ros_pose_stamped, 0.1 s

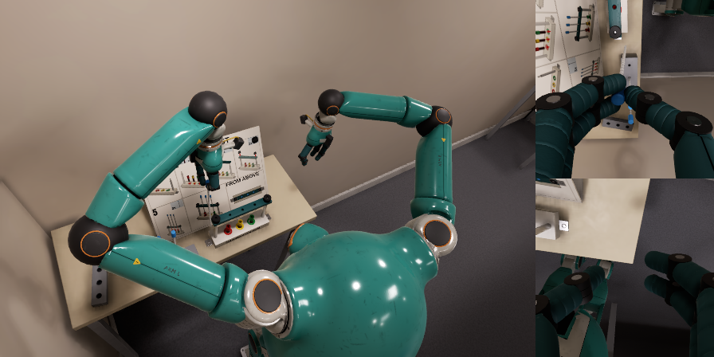R 420 -121 1094, -1 0 -100, 34 -94 0, 34, tips 0 -26 145, 12 25 147, -12 25 146. L 323 250 1224, -1 0 -100, -100 -7 1, 0, tips 0 7 146, 12 -7 146, -12 -11 147. Base. Camera -137 381 1888, 52 -33 -79, -37 -92 14
right_pose: {position: {x: 0.4197, y: -0.1208, z: 1.0942}, orientation: {x: -0.985, y: -0.172, z: 0.004, w: 0.001}}
right_gripper: {position: 0.0343}
right_thumb: {thumb_x: 0.0000, thumb_y: -0.0263, thumb_z: 0.1453}
right_index: {index_x: 0.0115, index_y: 0.0252, index_z: 0.1465}
right_middle: {middle_x: -0.0115, middle_y: 0.0250, middle_z: 0.1461}
left_pose: {position: {x: 0.3227, y: 0.2501, z: 1.2244}, orientation: {x: 0.730, y: -0.683, z: -0.002, w: 0.004}}
left_gripper: {position: 0.0000}
left_thumb: {thumb_x: 0.0000, thumb_y: 0.0073, thumb_z: 0.1457}
left_index: {index_x: 0.0115, index_y: -0.0070, index_z: 0.1459}
left_middle: {middle_x: -0.0115, middle_y: -0.0109, middle_z: 0.1467}
base: {forward: 0.0000, left: 0.0000, turn_left: 0.000}

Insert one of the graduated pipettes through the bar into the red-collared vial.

right_pose: {position: {x: 0.4197, y: -0.1208, z: 1.0969}, orientation: {x: -0.985, y: -0.172, z: 0.001, w: 0.002}}
right_gripper: {position: 0.0344}
right_thumb: {thumb_x: 0.0000, thumb_y: -0.0261, thumb_z: 0.1453}
right_index: {index_x: 0.0115, index_y: 0.0254, index_z: 0.1465}
right_middle: {middle_x: -0.0115, middle_y: 0.0251, middle_z: 0.1460}
left_pose: {position: {x: 0.3379, y: 0.2059, z: 1.2344}, orientation: {x: 0.745, y: -0.667, z: 0.002, w: 0.003}}
left_thumb: {thumb_x: 0.0000, thumb_y: 0.0020, thumb_z: 0.1436}
left_index: {index_x: 0.0115, index_y: -0.0039, index_z: 0.1445}
left_middle: {middle_x: -0.0115, middle_y: -0.0047, middle_z: 0.1447}
base: {forward: -0.0001, left: -0.0001, turn_left: 0.000}
